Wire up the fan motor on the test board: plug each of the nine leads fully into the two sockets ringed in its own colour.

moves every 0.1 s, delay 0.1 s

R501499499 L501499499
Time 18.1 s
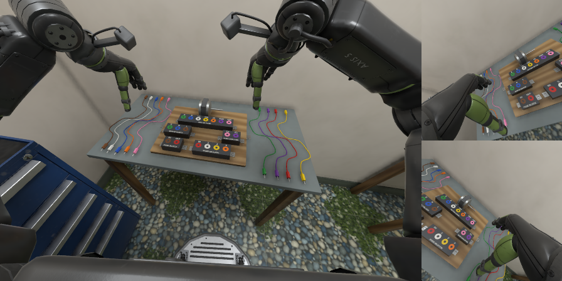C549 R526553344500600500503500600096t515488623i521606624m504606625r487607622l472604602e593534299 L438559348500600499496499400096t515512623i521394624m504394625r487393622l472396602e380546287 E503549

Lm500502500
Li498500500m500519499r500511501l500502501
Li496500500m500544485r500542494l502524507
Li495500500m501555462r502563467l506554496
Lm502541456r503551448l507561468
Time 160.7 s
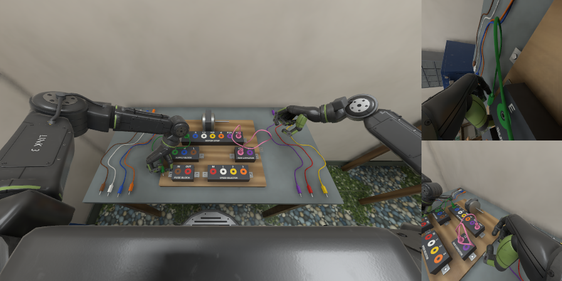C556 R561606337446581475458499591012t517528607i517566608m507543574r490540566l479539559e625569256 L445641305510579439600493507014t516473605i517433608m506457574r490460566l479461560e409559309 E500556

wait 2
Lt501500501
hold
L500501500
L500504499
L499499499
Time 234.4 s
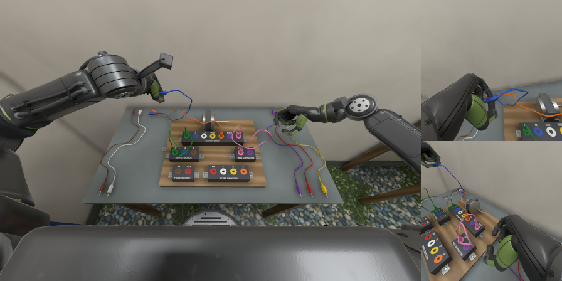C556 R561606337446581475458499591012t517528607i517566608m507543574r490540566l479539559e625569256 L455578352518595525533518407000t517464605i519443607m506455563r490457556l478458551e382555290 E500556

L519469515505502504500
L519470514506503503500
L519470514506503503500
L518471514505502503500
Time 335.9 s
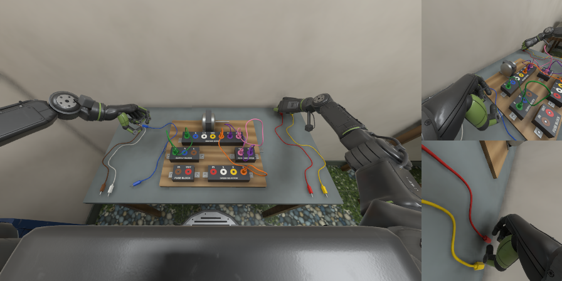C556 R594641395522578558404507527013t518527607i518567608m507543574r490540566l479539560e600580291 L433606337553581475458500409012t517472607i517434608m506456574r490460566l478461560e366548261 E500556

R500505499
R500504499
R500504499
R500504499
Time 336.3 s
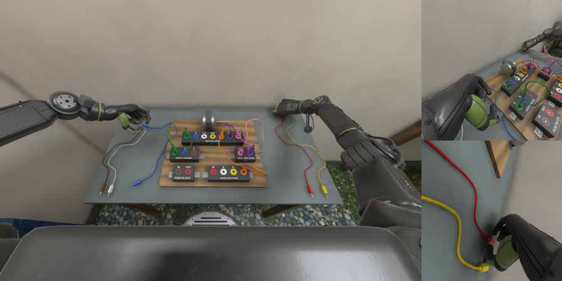C556 R594643395522579558404508527013t518527607i518567608m507543574r490540566l479539560e599581292 L433606337553581475458500409012t517472607i517434608m506456574r490460566l478461560e366548261 E500556

R500504499
R500499499
hold
hold
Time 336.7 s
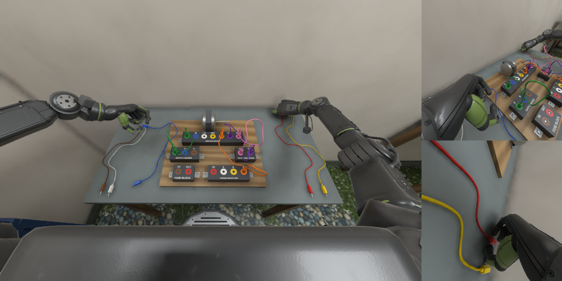C556 R594644395522579558404507527012t518527607i518566607m507543574r490540566l479539560e598582292 L433606337553581475458500409012t517472607i517434608m506456574r490460566l478461560e366548261 E500556

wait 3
R501499498t500503500i500498501
R501500498t500505500i500496501
Ri501495500
Rt500503500i501495500
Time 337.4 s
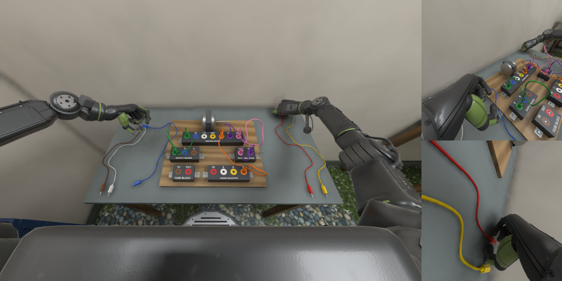C556 R594644395522579558404507527010t518530607i517565608m507543574r490540566l479539560e598582292 L433606337553581475458500409012t517472607i517434608m506456574r490460566l478461560e366548261 E500556

Ri501495500
Rt500502499i501495500
Rt500497499i500495500
Rt500503498i500496498
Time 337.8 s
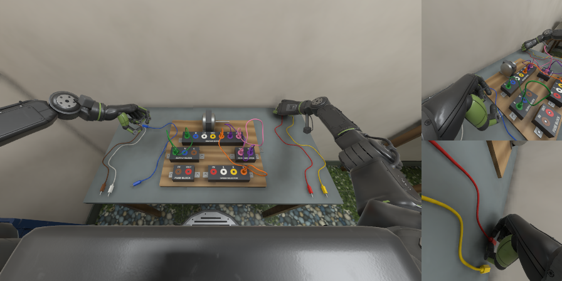C556 R594644395522579558404507527004t518533607i518560608m507543574r490540566l479539560e598582292 L433606337553581475458500409012t517472607i517434608m506456574r490460566l478461560e366548261 E500556

Rt501514493i502488492m500500498r500501498l500500498
Rt503524487i505481486m500500497r500500497
Rt503525484i505479484m500500497l501500497
Rt503523485i505479486m500500497r500500497
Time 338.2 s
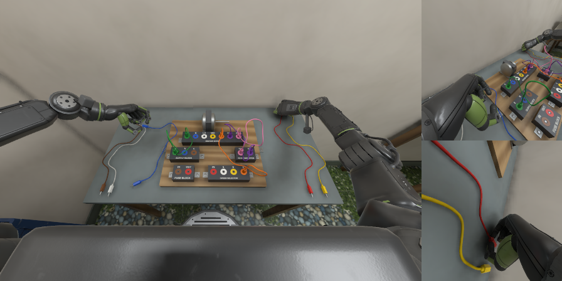C556 R594644395522579558404507527002t518534606i518557607m507544572r490540564l479539558e598582292 L433606337553581475458500409012t517472607i517434608m506456574r490460566l478461560e366548261 E500556

R500499498t503525483i505477484m500500497r500500497l501501497
R499496498i505477483m500500497
R499492498499501501500t503525482m500500497r500500497l500500498
R499483498498501502500t502522485i504480485m500500497l500500498
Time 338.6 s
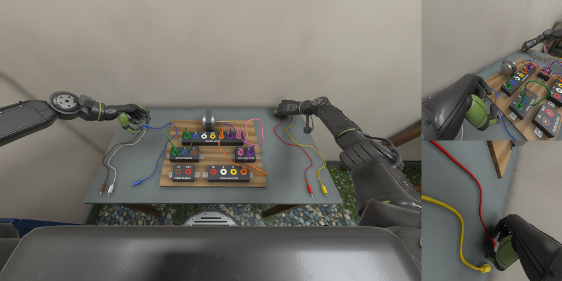C556 R594644394522579558404508527001t518535607i519557608m507544568r491540561l479540555e599581291 L433606337553581475458500409012t517472607i517434608m506456574r490460566l478461560e366548261 E500556

R498475496496501502500t501518488i503483488m500500497r499500497l500500498
R497468491493502503500t501513492i502487492m500500497l500501498
R495465485491503504500t501511493i502488493m500500497r500501497l500501498
R493463478489504505500t501513492i502487492m500501498r500501498
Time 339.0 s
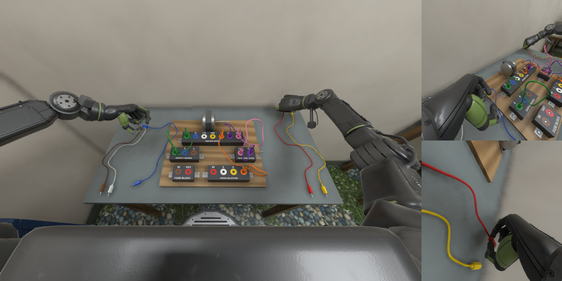C556 R593635392521583552404506528001t518535607i520558608m507544565r490540558l479540553e603577290 L433606337553581475458500409012t517472607i517434608m506456574r490460566l478461560e366548261 E500556

R491464472486505506500t501511493i500488492r500501499l500501499
R490464465484506507500t501514492i501486491r500502500l500501499e519477487
R488465461483507507500t502517490i504484489m500501500
R487465459483507508500t502520488i504482487
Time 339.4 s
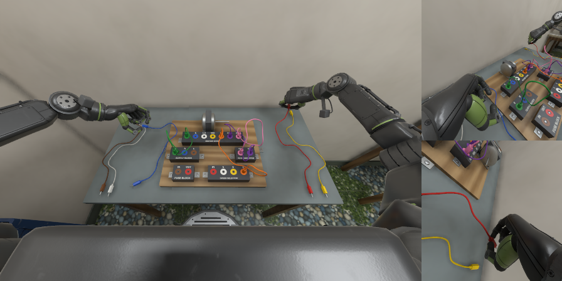C556 R589619380517593533406505534002t518534606i518557608m507545563r490541556l478541551e612568284 L433606337553581475458500409012t517472607i517434608m506456574r490460566l478461560e366548261 E500556

R486466458483506509500t503522486i505480485r499501499
R485470457483506509500t503524483i505478482
R483475456483507509500t503525482i505477481
R480482455485507509500
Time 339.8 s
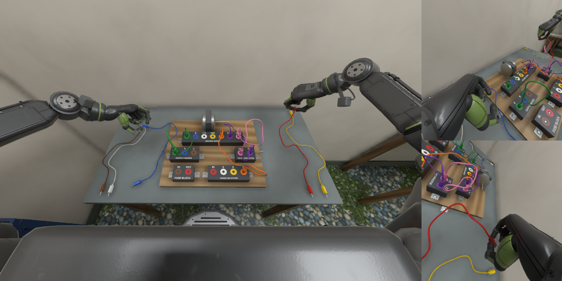C556 R583606361508599508410504542002t518534606i518557608m507545563r490543556l478542551e619561277 L433606337553581475458500409012t517472607i517434608m506456574r490460566l478461560e366549261 E500556

R477488453485508509500i505477481
R475492451485508510500
R474494451486508510500
R472495452487508510500
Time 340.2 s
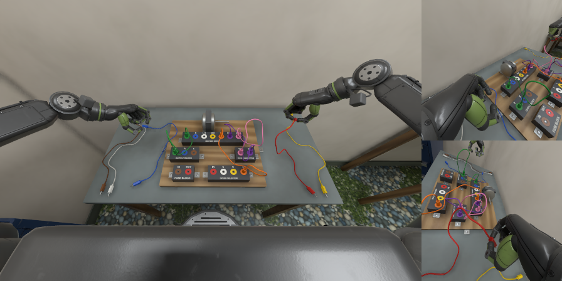C556 R573600340495599486415503552002t518535606i519557608m507545563r490543556l478542551e624558267 L433606337553581475458500409012t517472607i517434608m506456574r490460566l478461560e366549261 E500556

R471496454487507510500
R468498457488507510500
R465500460488508511500
R461502464489508511500t503523484i505478483
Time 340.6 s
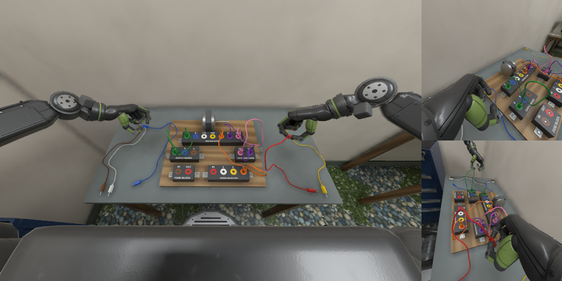C556 R560598320479593469421502561002t518535606i519557608m507545563r490543556l478542551e628555256 L433606337553581475458500409012t517472607i517434608m506456574r490460566l478461560e366549261 E500556

R458503467489508510500t502521486i504480485
R455504469490508510500t502517489i504483488m500500499r500501499l500501499
R455505470491508511500t501513493i503487492e500503500
R454507473491508511500e498506507
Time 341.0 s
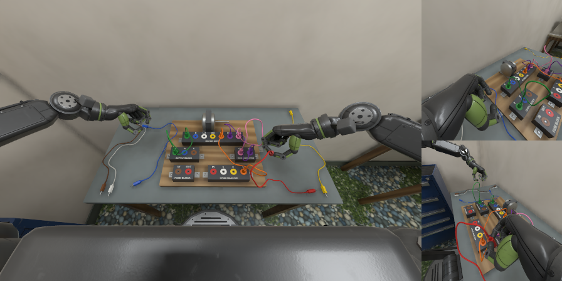C556 R541600304461582458429501570002t518535607i518557608m507545562r490543555l478542550e629555253 L433606337553581475458500409012t517472607i517434608m506456574r490460566l478461560e366549262 E500556

R454509479492508510500t501515491i503485490l500499501
R454513487494508509500t501518489i504483488m500500501r500500501
R454517494495508509500t502521487i505481486
R456519501496508508500t503523485i505479483
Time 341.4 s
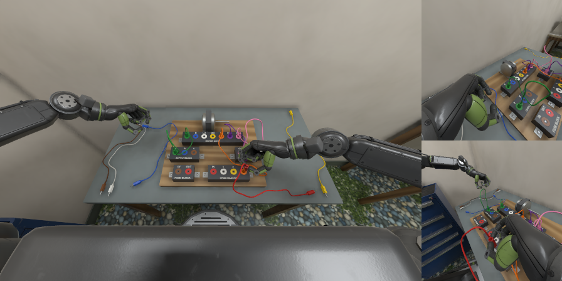C556 R520604295444569455437500578002t518534606i519557608m507545562r490544555l477542550e627561259 L433606337553581475458500409012t517472607i517434608m506456574r490460566l478461560e366549262 E500556

R461522508496507506500t503525483i506477481l501500500
R470523512497506505500
R478524514499504503500
R487521513500502501500
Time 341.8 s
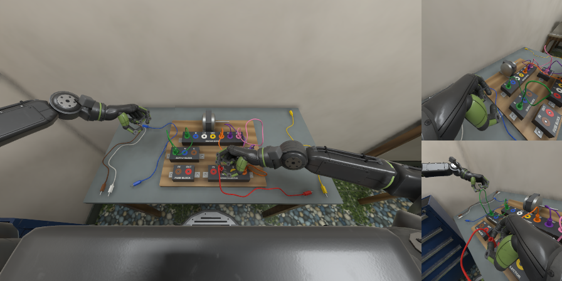C556 R502613298433560456445499584002t518534607i518557608m507545563r490544556l478542551e619576270 L433606337553581475458500409012t517472607i517434608m506456574r490460566l478461560e366549261 E500556

R494517512500501501500
R498512509t503524484i506478483
R499507506500501500500t502520487i504481486m500500499r500500499
R500503502t502518490i504483490m500501498r500501498l500501499
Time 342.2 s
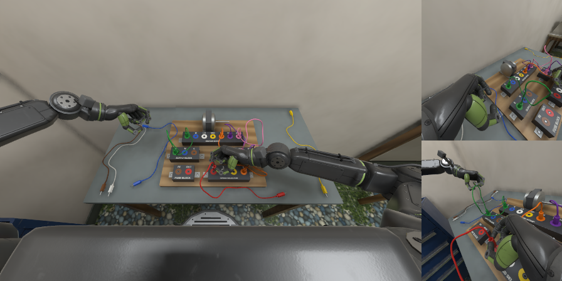C556 R498621303431558457447499585002t518534607i518557608m507545563r490544556l478542551e614581273 L433606337553581475458500409012t517472607i517434608m506456574r490460566l478461560e366549261 E500556

Rt501514493i503487493r500500498
Rm499500500r500500499
Rt501514492i503486492m500499501r500499501l501500501
hold
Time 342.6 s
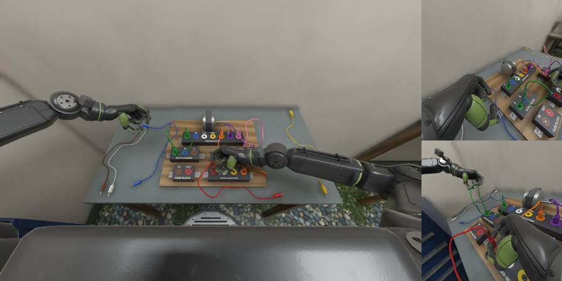C556 R497622304431558458447499585002t518534607i518557609m507546561r490544554l478543550e613582274 L433606337553581475458500409012t517472607i517434608m506456574r490460566l478461560e366549261 E500556

hold
hold
hold
R502500499
hold
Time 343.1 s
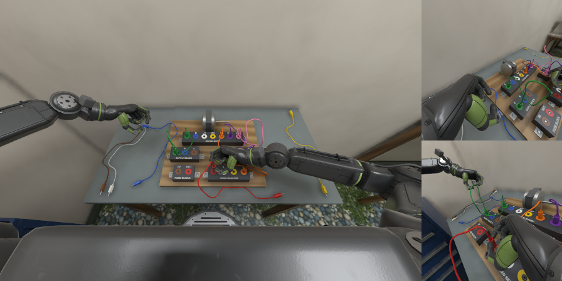C556 R497622304431558458447499585002t518534607i518557609m507545562r490543556l478543551e613582274 L433606337553581475458500409012t517472607i517434608m506456574r490460566l478461560e366549261 E500556

hold
hold
R500500499500499501500
R500502499500499502500
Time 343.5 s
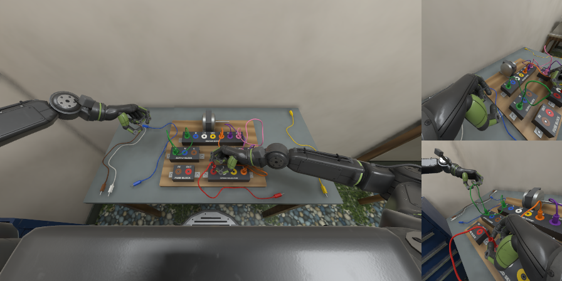C556 R498622304431558457447499585002t518534607i518557609m507545562r490543556l478543551e613582274 L433606337553581475458500409012t517472607i517434608m506456574r490460566l478461560e366549261 E500556

R500504500500500503500
R500506500500500504500e499501501
R500505500
R501503500
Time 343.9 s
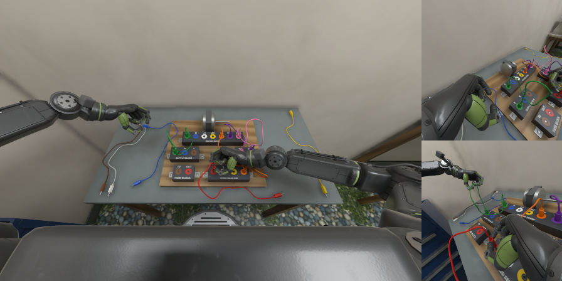C556 R497624304428555457447497584002t518534607i518557609m507545562r490543556l478543551e613582274 L433606337553581475458500409012t517472607i517434608m506456574r490460566l478461560e366549261 E500556

R501503499
R501503499
R500502499
R500502499
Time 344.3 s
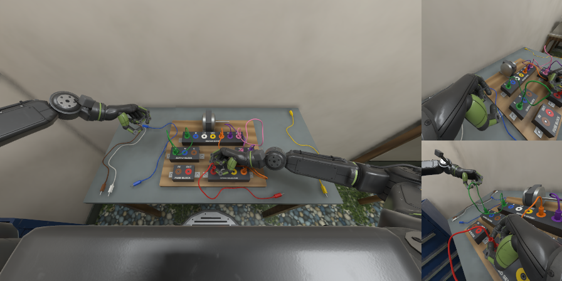C556 R498626304428555457447497584002t518534607i518557609m507545562r490543556l478543551e613583274 L433606337553581475458500409012t517472607i517434608m506456574r490460566l478461560e366549261 E500556

R500502499t501517490i503484490m500500501l500499500
R501502499t501514492i503486492
R501502499500501501500t501517490i503484489
R500499499500500500500t502520488i504481487
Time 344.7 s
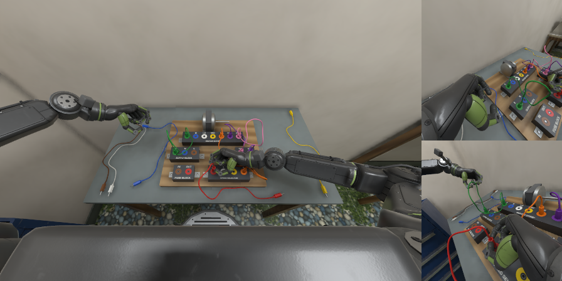C556 R497627304428555457447496585002t518534607i519557609m507545563r490543556l478542551e612583274 L433606337553581475458500409012t517472607i517434608m506456574r490460566l478461560e366549261 E500556

R500498499500500500500t502521487i504481486
R500499499
hold
hold
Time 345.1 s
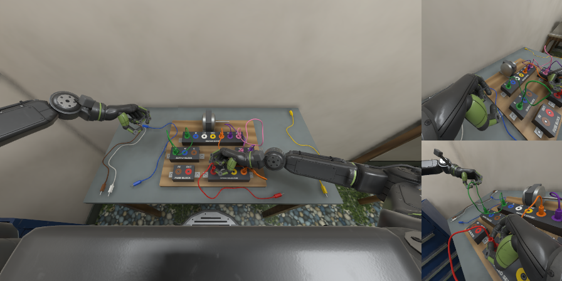C556 R497626304428555457447497585002t518534607i519557609m507545563r490543556l478542551e612583274 L433606337553581475458500409012t517472607i517434608m506456574r490460566l478461560e366549261 E500556

hold
Rt501518490i503483489m500500499
Rt501514492i502486491
Rt501515491i503485490
Rt502518489i503483488
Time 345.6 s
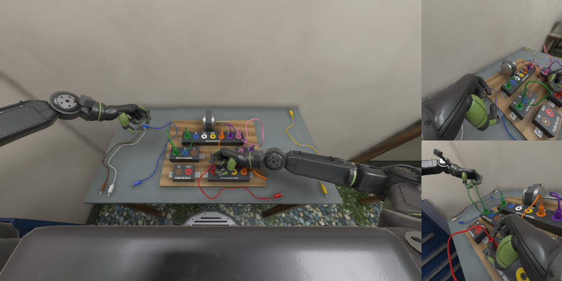C556 R497627304428555457447497585002t518534607i520557609m507545562r490543556l478542551e612583274 L433606337553581475458500409012t517472607i517434608m506456574r490460566l478461560e366549261 E500556

Rt502521487i503481486m500500501
hold
Rt502517490i504484490m500500499r500501499l500501500
Rt502518489i504483489m500500499
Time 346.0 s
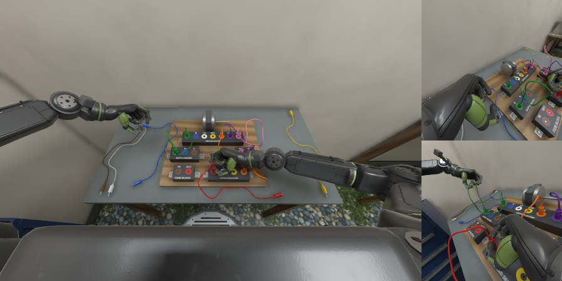C556 R497626304428555457447497585002t518534607i518557609m507545563r490543556l478542551e612583274 L433606337553581475458500409012t517472607i517434608m506456574r490460566l478461560e366549261 E500556

Rt502521487i504481487
Rt503523485i505479484m500500501l501500500
Rt503526482i506477482r500499500
Rt503523485i505479484
Rt503526482i506476481
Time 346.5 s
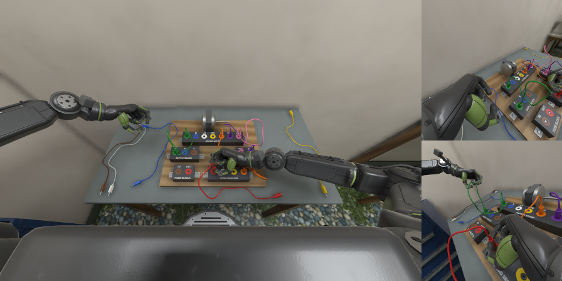C556 R497626304428555457447497585002t518534607i519557609m507545562r490544555l478542550e612583274 L433606337553581475458500409012t517472607i517434608m506456574r490460566l478461560e366549261 E500556

R500502498500500501500t503528480i506475480
R500505498
R500506499i506475479
R500506499
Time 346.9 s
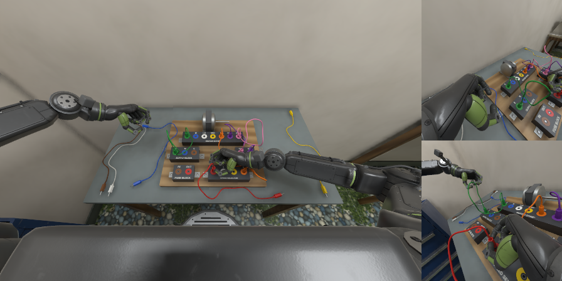C556 R497627304428554457447496585002t518534607i519557609m507545563r490543555l478542550e612584273 L433606337553581475458500409012t517472607i517434608m506456574r490460566l478461560e366549261 E500556

hold
R500503498
hold
hold
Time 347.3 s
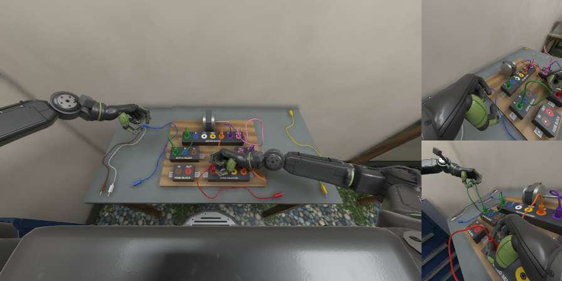C556 R497628305428555457447496585002t519534607i519557609m507545563r490543555l478542550e612585273 L433606337553581475458500409012t517472607i517434608m506456574r490460566l478461560e366549262 E500556

R501499499
hold
hold
hold
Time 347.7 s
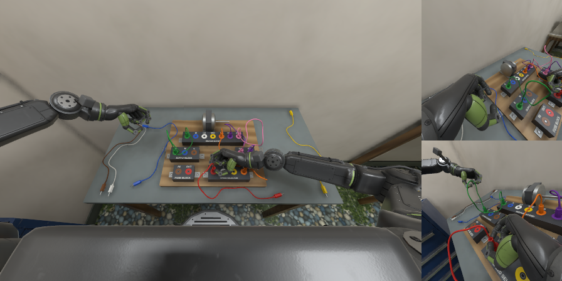C556 R497628305428555457447497585001t519535607i519557609m507545563r490543555l478542550e612584273 L433606337553581475458500409012t517472607i517434608m506456574r490460566l478461560e366549261 E500556

R501499499500500500500
hold
hold
hold
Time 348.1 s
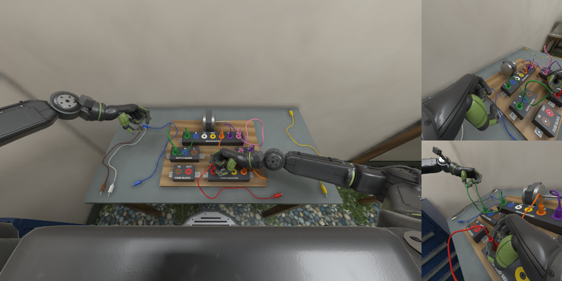C556 R498628304428555457447497584001t518535607i519557609m507545563r490543555l478542550e612584273 L433606337553581475458500409012t517472607i517434608m506456574r490460566l478461560e366549261 E500556

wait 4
Rt503528479i506474479
R501499499500500500500t503525482i505477482m500500501r500500501l500499501
Rt501514492i502489491m500499505r500499504l501498503
Rt500500498i500502498m500498508r500497509l501497506
Rt499496500i499507499m500500506r500498506l501498508
Rt499494500i499507499m500500503
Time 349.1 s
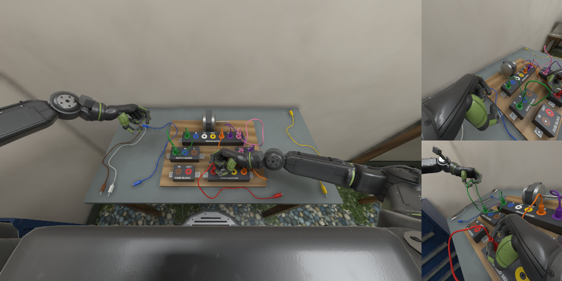C556 R498628304429555457446497584001t518535607i518558608m507544567r490541560l479540554e612584273 L433606337553581475458500409012t517472607i517434608m506456574r490460566l478461560e366549261 E500556

Ri499506500m500500502r500500502l500500503
Rt500498499i500502500m499499504l500500501
Rt500501499i500499500r500500502
R500499498r500500502
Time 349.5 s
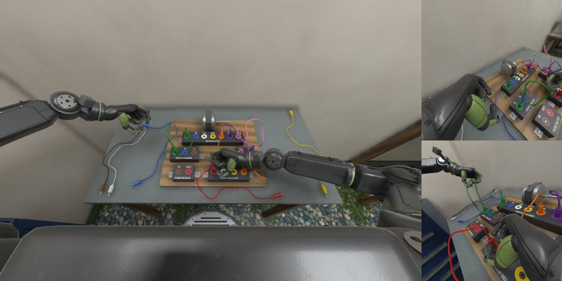C556 R498628304429555457447497584010t517529607i518565607m507543572r490540564l479539559e612584273 L433606337553581475458500409012t517472607i517434608m506456574r490460566l478461560e366549261 E500556

R499500498501500500500t500501500i500499500
R499497497502499497500
R499490497503498492500
R500487498503498491500
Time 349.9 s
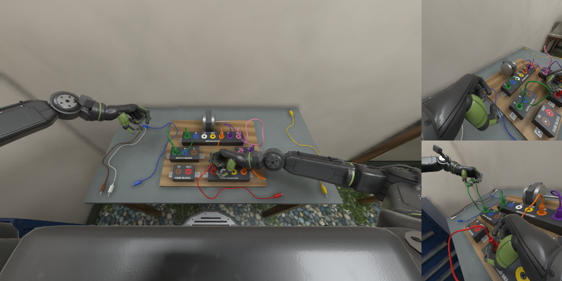C556 R497628304430557457446497584008t518530606i518564608m506543574r490540566l479539559e612583274 L433606337553581475458500409012t517472607i517434608m506456574r490460566l478461560e366549261 E500556

R500490498503499492500
R500494499502500495500
hold
hold
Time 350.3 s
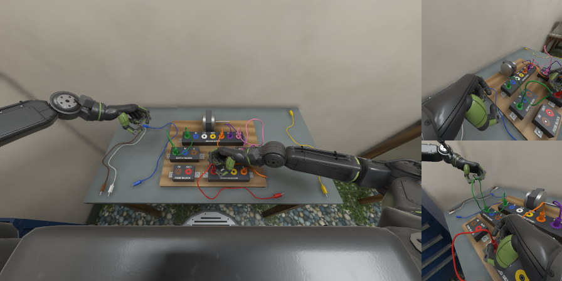C556 R497624304438566458444500583008t518530606i518564608m506543574r490540566l479539559e612581277 L433606337553581475458500409012t517472607i517434608m506456574r490460566l478461560e366549261 E500556

R501499499i500499500
Rt500504500i501495500
hold
Rt500504500i500495500
Ri500495500
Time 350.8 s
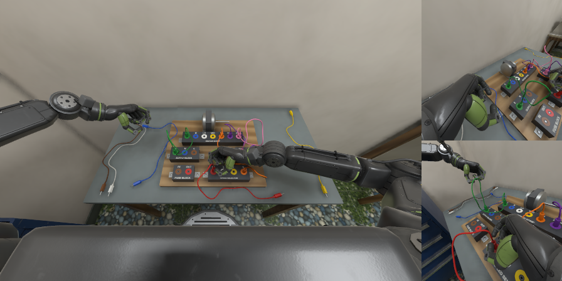C556 R497624304438567458444500583004t518533606i518561608m506543574r490540566l479539559e612581277 L433606337553581475458500409012t517472607i517434608m506456574r490460566l478461560e366549261 E500556

Ri500495500
Rt500497500i501495500
Ri501495500
Ri501495499
